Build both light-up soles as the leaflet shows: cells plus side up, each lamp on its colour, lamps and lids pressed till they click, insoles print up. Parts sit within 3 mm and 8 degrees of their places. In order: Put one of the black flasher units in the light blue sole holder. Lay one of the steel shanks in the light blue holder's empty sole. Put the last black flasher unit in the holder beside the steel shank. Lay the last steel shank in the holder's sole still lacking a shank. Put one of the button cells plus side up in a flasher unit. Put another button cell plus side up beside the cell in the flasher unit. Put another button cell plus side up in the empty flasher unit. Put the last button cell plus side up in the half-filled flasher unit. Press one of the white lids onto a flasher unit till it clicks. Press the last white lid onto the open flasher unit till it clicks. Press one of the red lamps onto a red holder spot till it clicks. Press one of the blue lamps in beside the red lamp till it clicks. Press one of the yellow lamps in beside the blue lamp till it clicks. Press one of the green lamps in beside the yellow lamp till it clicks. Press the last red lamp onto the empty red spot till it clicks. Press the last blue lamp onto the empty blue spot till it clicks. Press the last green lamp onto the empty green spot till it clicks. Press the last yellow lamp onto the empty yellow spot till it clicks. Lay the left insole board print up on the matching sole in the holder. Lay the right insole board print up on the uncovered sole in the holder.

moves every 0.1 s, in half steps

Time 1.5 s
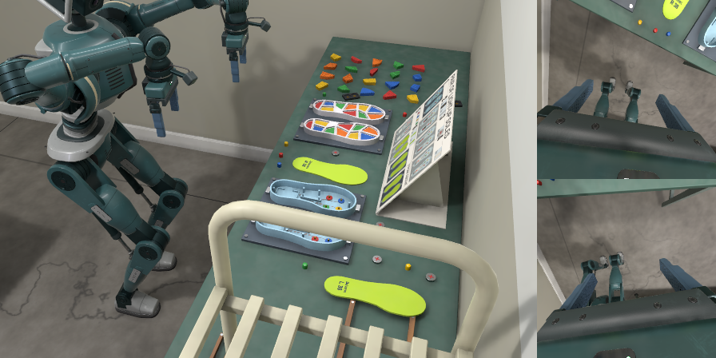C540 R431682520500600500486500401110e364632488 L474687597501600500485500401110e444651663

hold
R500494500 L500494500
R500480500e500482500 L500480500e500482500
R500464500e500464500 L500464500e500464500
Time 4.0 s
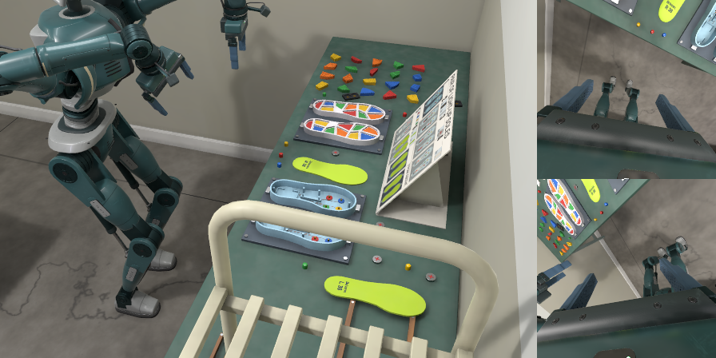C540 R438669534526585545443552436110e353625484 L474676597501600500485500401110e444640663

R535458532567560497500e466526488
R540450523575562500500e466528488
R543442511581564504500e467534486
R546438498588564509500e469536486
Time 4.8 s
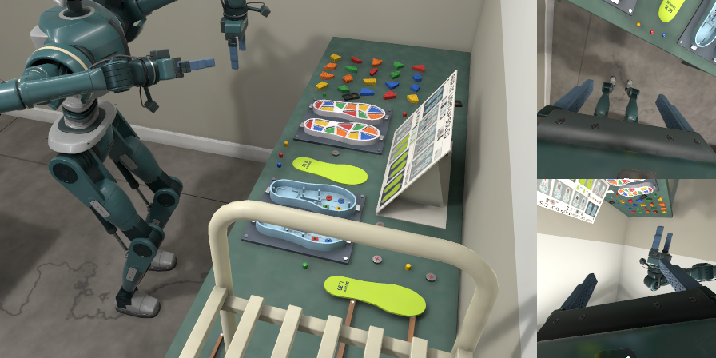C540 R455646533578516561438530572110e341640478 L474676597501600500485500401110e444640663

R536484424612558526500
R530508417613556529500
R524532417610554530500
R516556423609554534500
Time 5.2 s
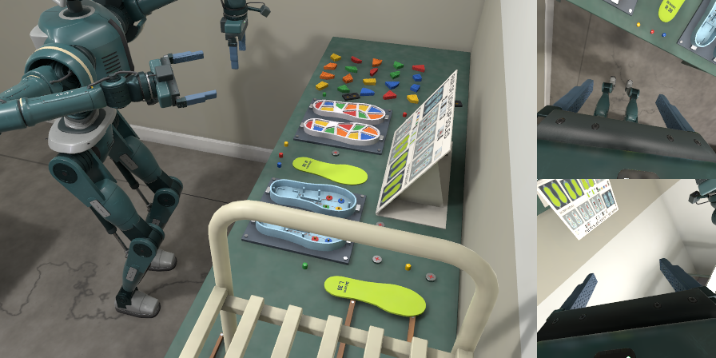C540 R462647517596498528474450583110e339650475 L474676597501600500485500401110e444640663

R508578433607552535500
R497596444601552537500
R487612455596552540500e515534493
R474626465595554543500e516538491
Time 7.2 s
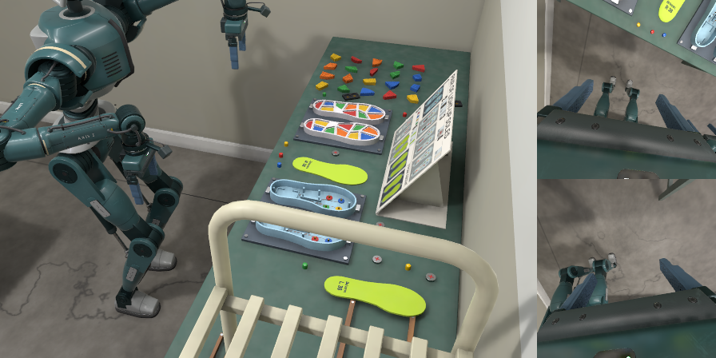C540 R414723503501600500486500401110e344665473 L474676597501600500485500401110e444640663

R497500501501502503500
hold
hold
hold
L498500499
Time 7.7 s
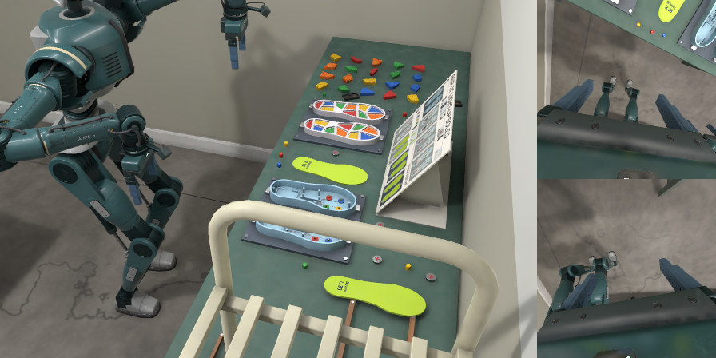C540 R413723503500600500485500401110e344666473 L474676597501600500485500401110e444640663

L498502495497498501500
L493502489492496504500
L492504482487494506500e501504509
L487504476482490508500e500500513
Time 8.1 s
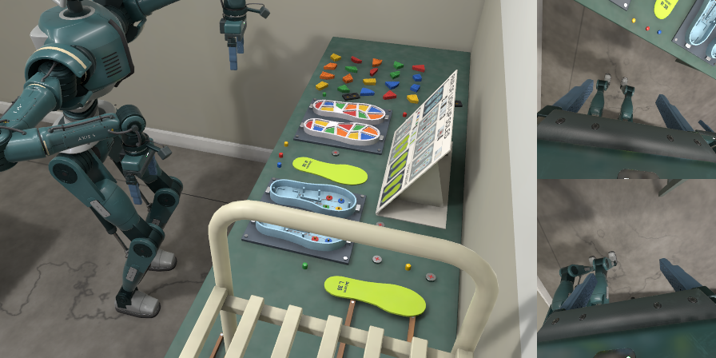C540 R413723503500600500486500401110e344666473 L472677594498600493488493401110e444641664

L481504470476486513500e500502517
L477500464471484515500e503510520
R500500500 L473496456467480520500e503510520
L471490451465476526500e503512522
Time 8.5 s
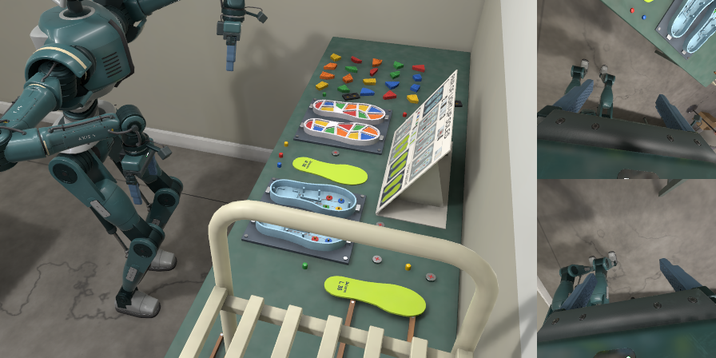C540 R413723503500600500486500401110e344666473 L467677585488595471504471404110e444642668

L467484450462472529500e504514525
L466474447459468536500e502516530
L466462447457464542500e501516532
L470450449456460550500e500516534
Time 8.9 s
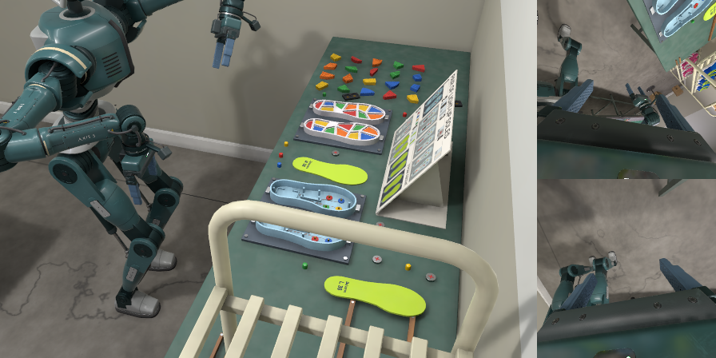C540 R413723503500600500486500401110e344666473 L460670574475576440536450421110e444645673

L474438454455458558500e500516536
L485428460457454565500e499520538
L496420469459452572500e499524538
L509414480460452581500e496522541
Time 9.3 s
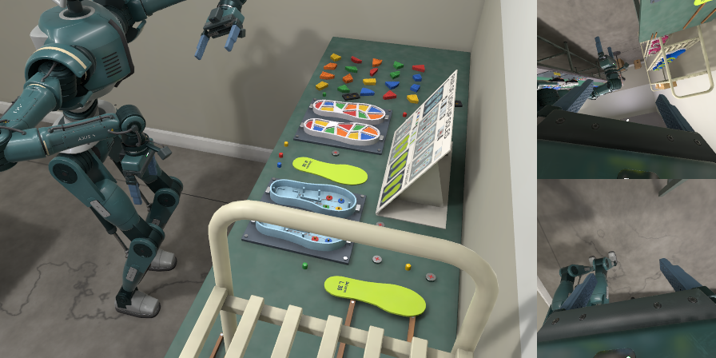C540 R413723503500600500486500401110e344666473 L457654566472539412581461457110e444649681

L526414493459452589500e492520544
L545418506461450594500
L561430518464450600500
L576444532464452604500
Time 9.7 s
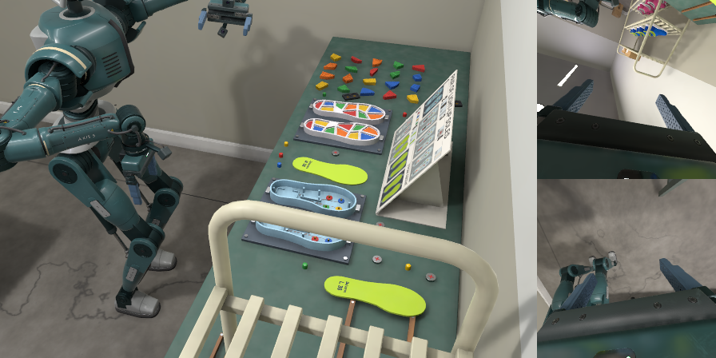C540 R413723503500600500486500401110e344666473 L467638569494498400598521494110e442653690

L587464547463452608500
L595488560464452610500
L597514572465454613500
L593542579467454614500e480518542
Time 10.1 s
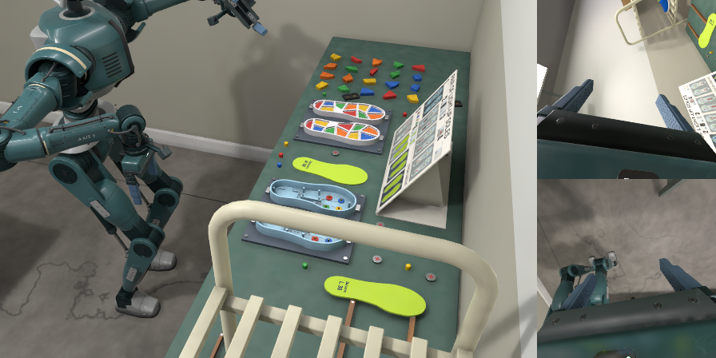C540 R413723503500600500486500401110e344666473 L487637582537485408550586506110e439657700

L584570586469452614500e479518541
L567594591472450611500e479520539
Re500498500 L551614604473446607500e474520542
L541636638476438606500e460520558
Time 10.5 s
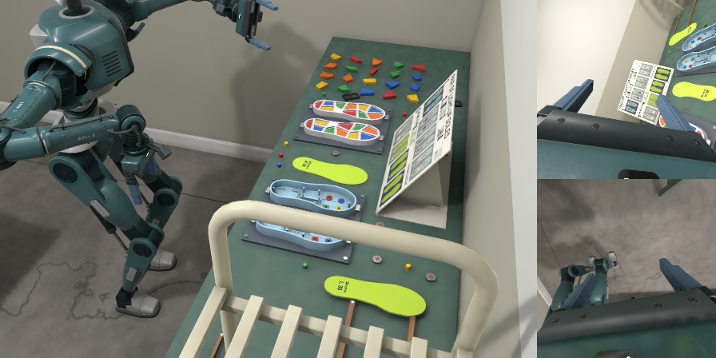C540 R413723503500600500486500401110e344665473 L500658603570512430472595489110e434662708

L526656673478430607500e445518569
L500654687479426599500e435516572
L470648687484428590500e428514568
L446634676488430581500e428512563
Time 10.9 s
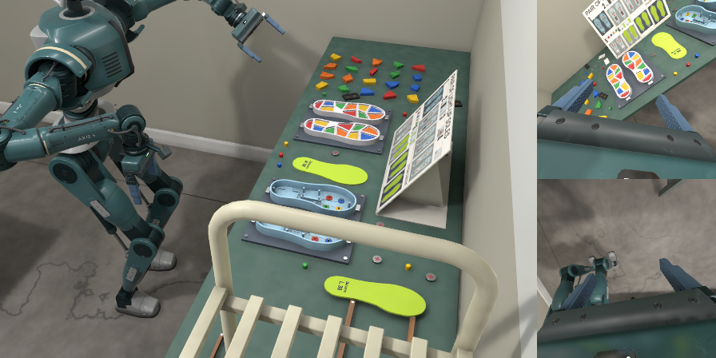C540 R413723503500600500486500401110e344666473 L498690641574557464433555450110e420666723

L424618662490434575500e426508556
L407606645492436569500e430504547
L394590625496442564500
L390574609498446559500
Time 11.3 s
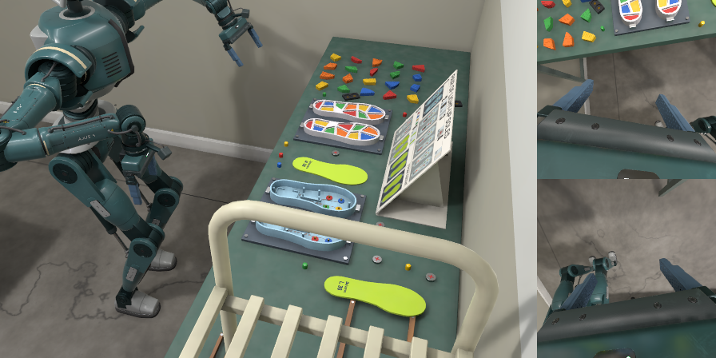C540 R413723503500600500486500401110e344666473 L477711670548587487445519419110e404667733

L390556592498450552500
L392544575500456547500
L398534563502462541500
L411524551501466537500
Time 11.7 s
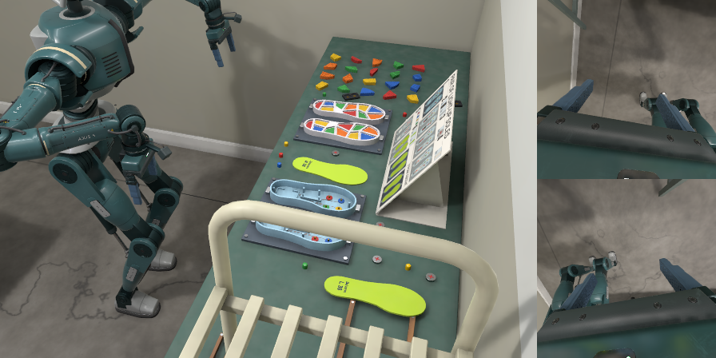C540 R413723503500600500486500401110e344666473 L454721685519598497470503405110e391667738

L424516538502472530500
L438510529501478526500
L451506523501484520500
L465504515502490513500
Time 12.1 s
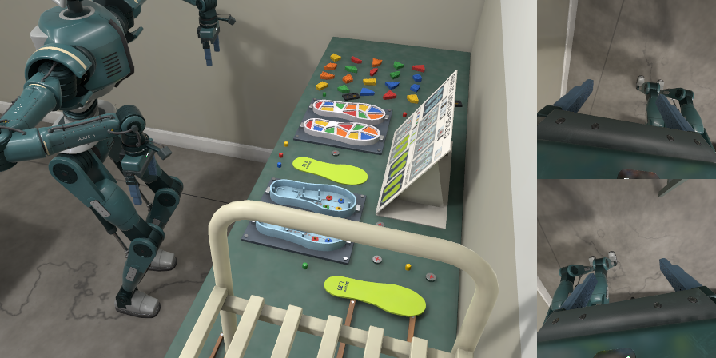C540 R413723503500600500486500401110e344666473 L442723691503600500484500401110e384666740

L480502508502494507500
hold
L500500500
L500500500
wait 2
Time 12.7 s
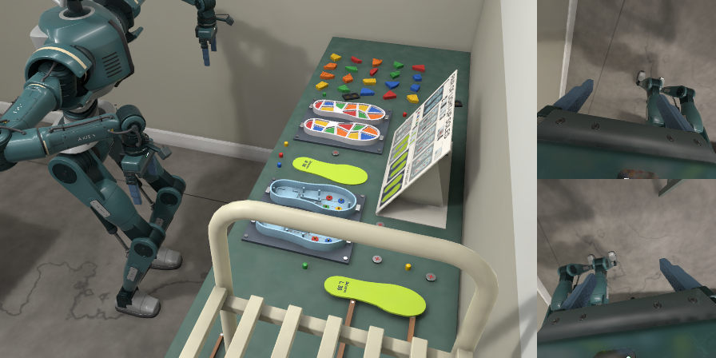C540 R413723503500600500486500401110e344666473 L440723691500600500486500401110e383666740

B505502495
B513505487
L502502501499500502500 B523508477
L504502499 B532512469
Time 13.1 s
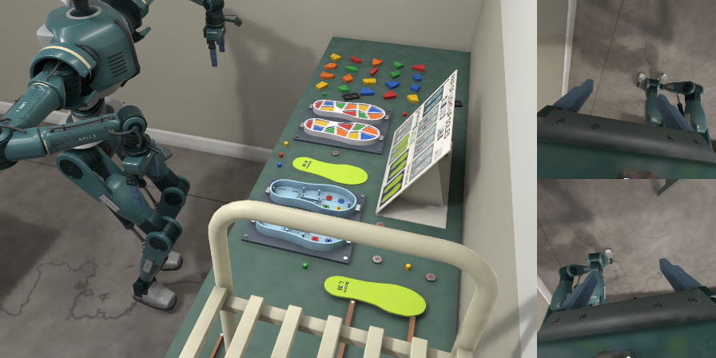C540 R415723502500600500481500402110e344666474 L451723689500600500481500402110e392666740

B540515460
B548517453
B554518447
B560520441
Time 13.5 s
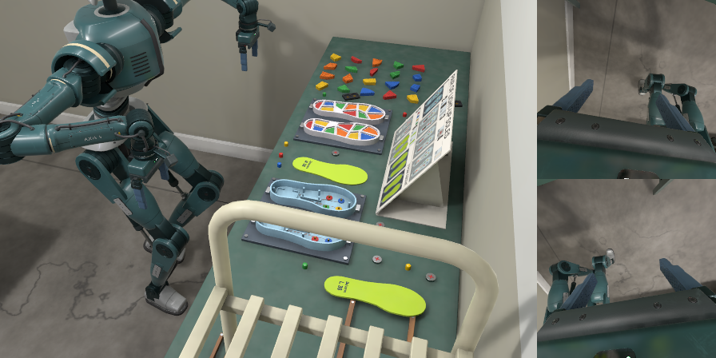C540 R421723498500600500467500406110e347666480 L483723677500600500467500405110e430666737

B564521437
B566522435
B566522435
B566521435
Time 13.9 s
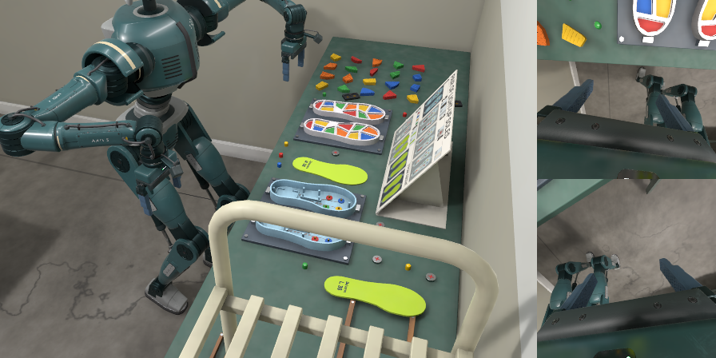C540 R428723490500600500450500414110e351666487 L523723654500600500450500413110e482666723

B565521436
B561520439
B557519444
B551517449
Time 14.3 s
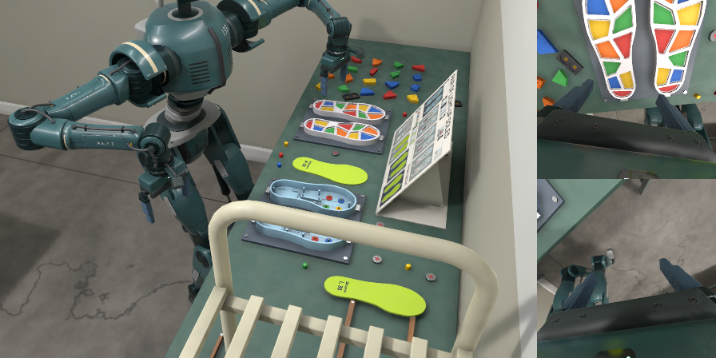C540 R433723482500600500435500424110e357666493 L555723627500600500436500424110e528666701

B544516456
B536513464
B528510473
B518507481
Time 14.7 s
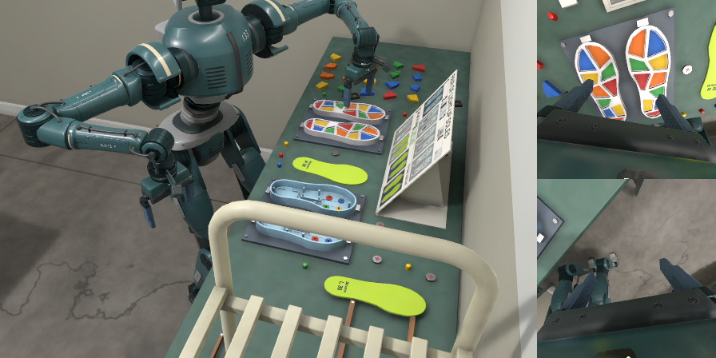C540 R435723477500600500428500431110e361666495 L571723609500600500428500430110e554666684

B509503491
hold
hold
hold
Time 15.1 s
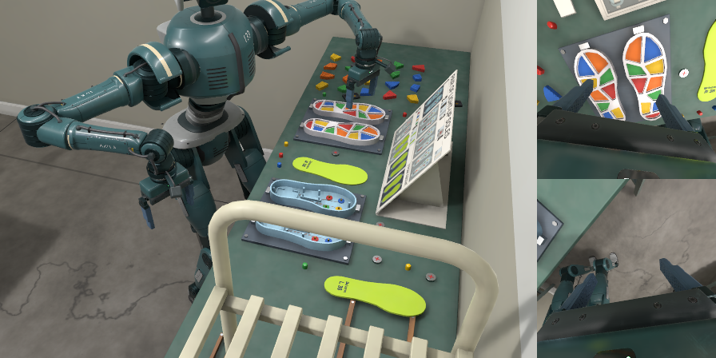C540 R434723477500600500427500431110e361666496 L572723608500600500428500431110e557666681

hold
L502508524500488500460
L503514550500476500460
L505518568500468500460
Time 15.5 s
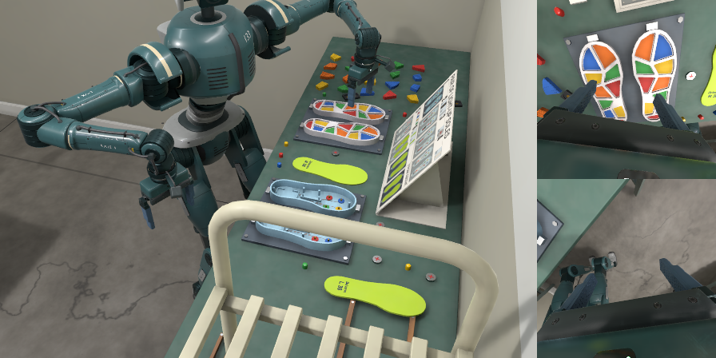C540 R435723477500600500427500431110e361666496 L573725614500600500436500423095e553665685

L506518570500464500460
L506520570500462500460
L504520570501462498460
L504520572501464498500
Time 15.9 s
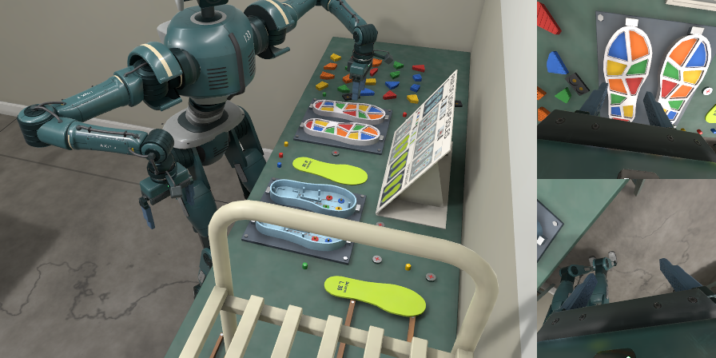C540 R435723477500600500427500431110e361666496 L574729629500600500459500409059e541663694

L505518572500464500500e444492531
L505520572500462500500e445494527
L506520570500462500500e449494524
L505520572500464500500
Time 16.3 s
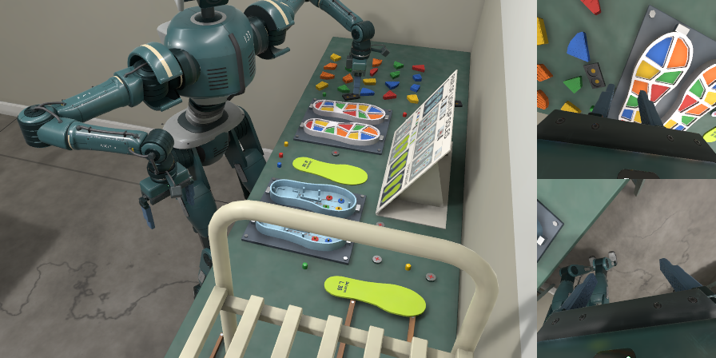C540 R435723477500600500427500431110e361666496 L575733644500600499486499401041e529661700

L505520572501464498500
L504524570503464499500
L504528565502464501500
L503536550500466500500
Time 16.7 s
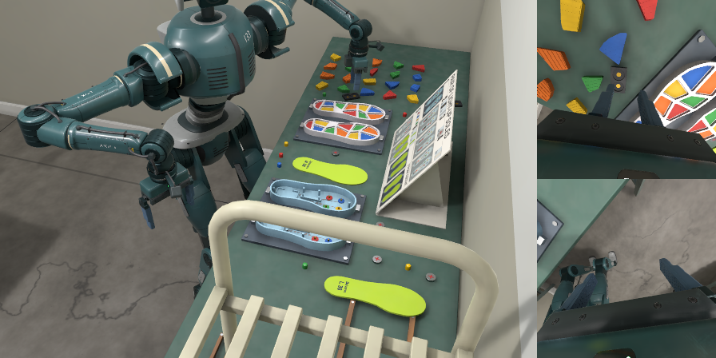C540 R435723477500600500427500431110e361666496 L576739658500600500512500401041e521659703

L501540532500472500500e490508505
L501526515500484500500e500508500
Le503502499
L500500500
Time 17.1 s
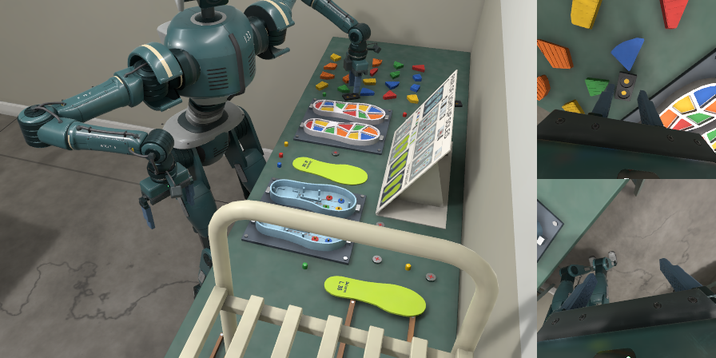C540 R435723477500600500427500431110e361666496 L576743661500600499522499402041e520660703

hold
hold
hold
L494520500500498500500
L490538498
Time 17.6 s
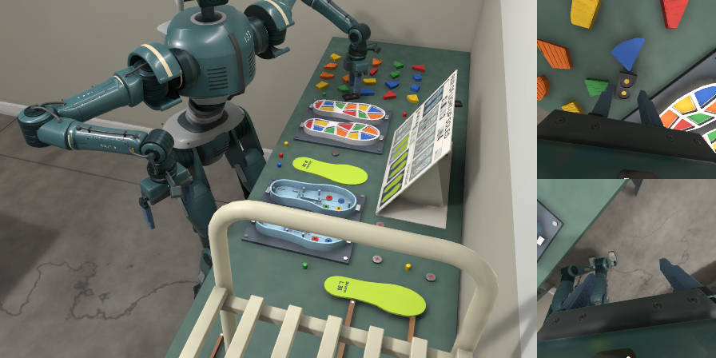C540 R435723477500600500427500431110e361666496 L575745661500600499523499403041e521659703

L492542499498498499500
L498532499
L500518500
hold
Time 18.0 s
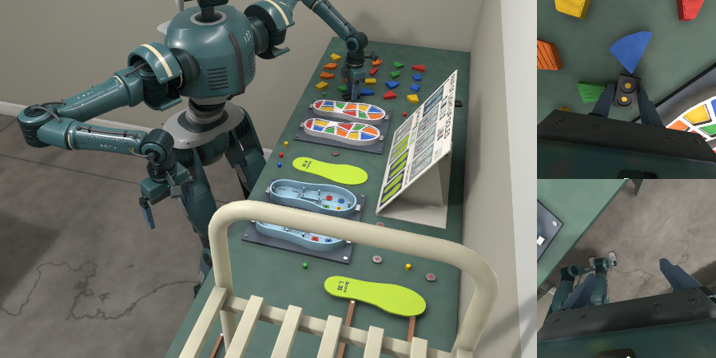C540 R435723477500600500427500431110e361666496 L574752661500600498523498403041e523660703

hold
L500500500502500501487
hold
L500500500500500500500
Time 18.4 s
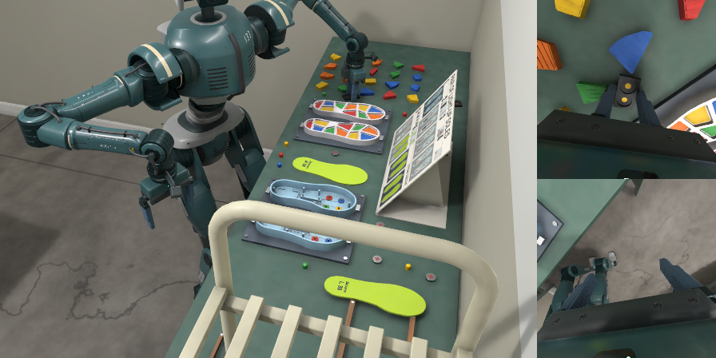C540 R435723477500600500427500431110e361666496 L574752661500600499524499403034e523660703

hold
hold
hold
L499468497e483502505
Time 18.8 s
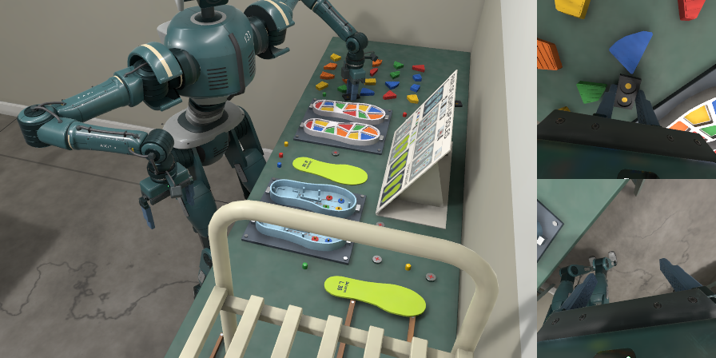C540 R435723477500600500427500431110e361666496 L574752661500600499524499403033e523660703

L497440490500502500500
L487430461500506500500
L477440430500508500500
L470464406500510500500
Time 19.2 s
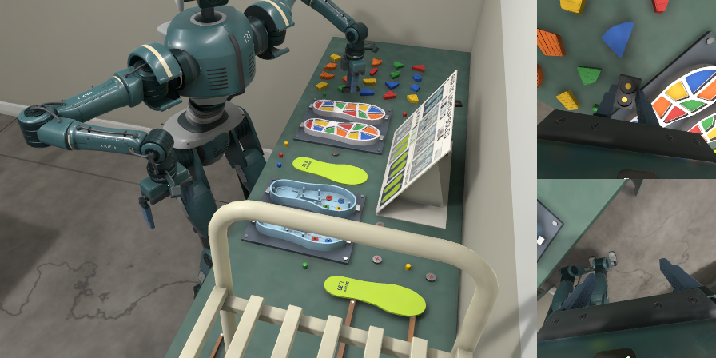C540 R435723477500600500427500431110e361666496 L572739653501600499520499402033e521659703

L468486397500510500500e555514484
L465498391500510500500e574522472
L466500390500510500500e587520461
L465500391499510502500e593518449
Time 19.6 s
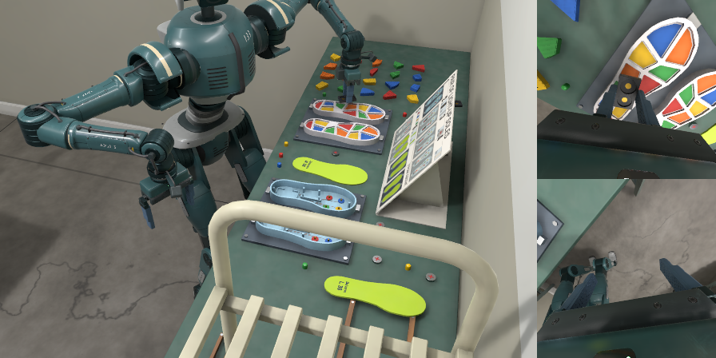C540 R435723477500600500427500431110e361665496 L565737631501600500513499401033e535662698

L465500391499510502500e597522440
L465500391498510499500
L465500391498510499500
L465500391500508500500
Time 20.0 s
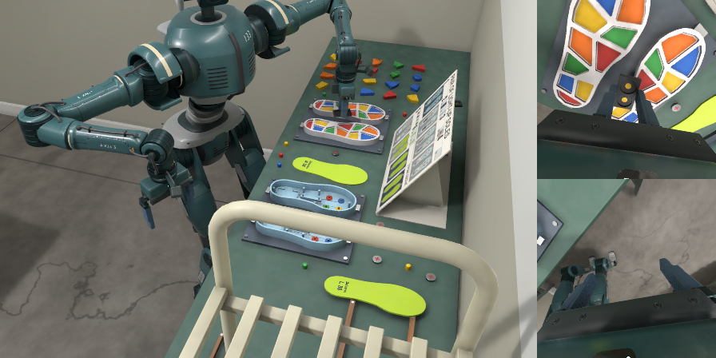C540 R435723477500600500427500431110e361666496 L558737608501600499505499400033e556667682

L463498393500508500500
L460498394500510500500
L458500393500510500500e560518371
L456500392500510500500e547516366
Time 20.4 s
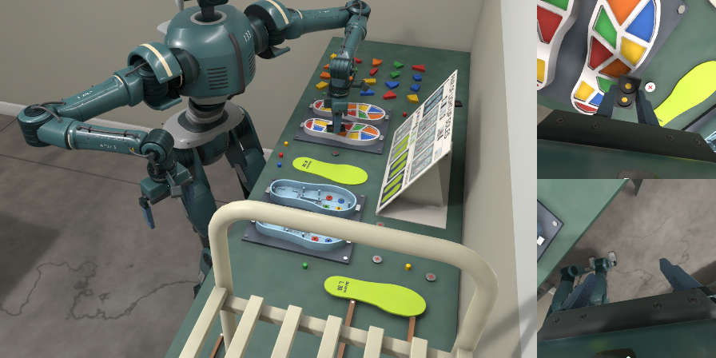C540 R435723477500600500427500431110e361666496 L549737586501600500499500400033e572672656

L456498394498510499500e532512371
L453498395498510499500e518510368
L452500397498510499500
L450500399499510502500
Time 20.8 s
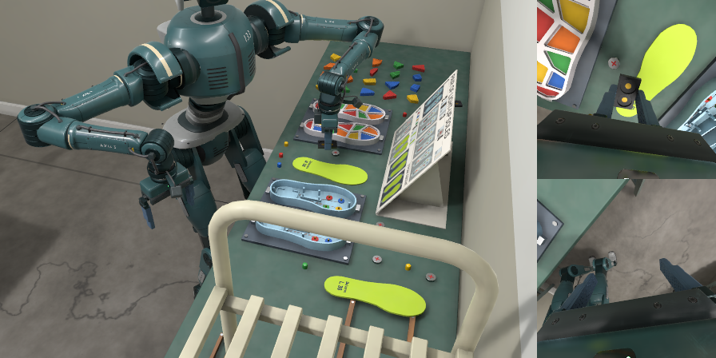C540 R435723477500600500427500431110e361666496 L540737564501600500492500400033e577674628

L448500398499510502500
L445500399500510500500
L445500401498510499500e467502388
L444498403498510499500
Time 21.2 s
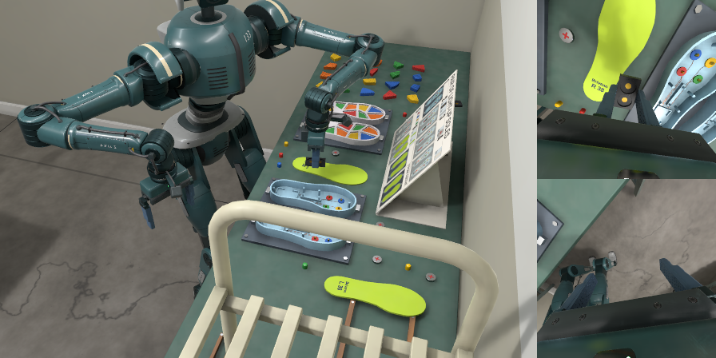C540 R435723477500600500427500431110e361665496 L529737542500600500485500401033e572677603

L444498403498510499500
L442498402498510499500
L444498403498510499500
L444500403500510500500
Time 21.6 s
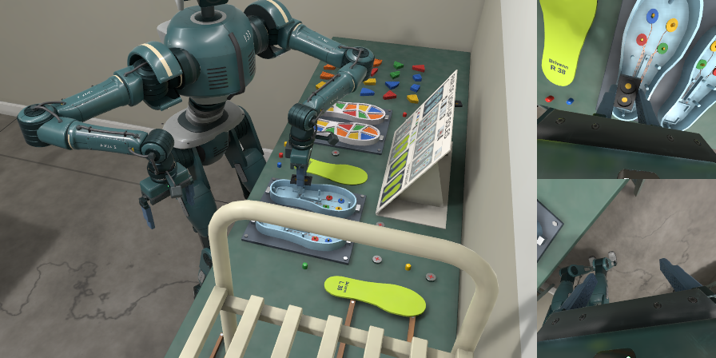C540 R435723477500600500427500431110e361665496 L517736521501600500478500403033e561677582

L444500403499510502500e426496422
L442500402497510501500e419492425
L446500404498510499500
L453510414498510499500
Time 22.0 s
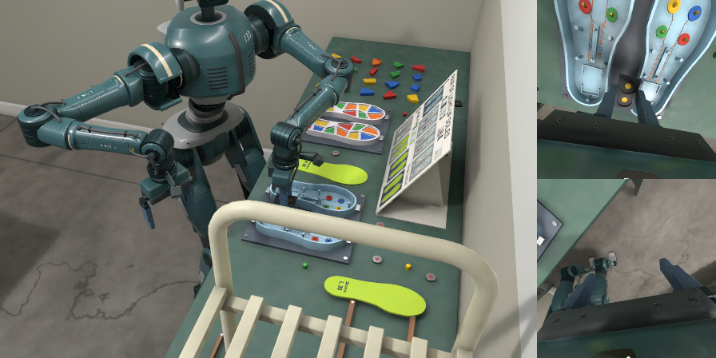C540 R435723477500600500427500431110e361666496 L505736501500600500471501404033e543677565

L462518431498508499500
L480516461
hold
hold
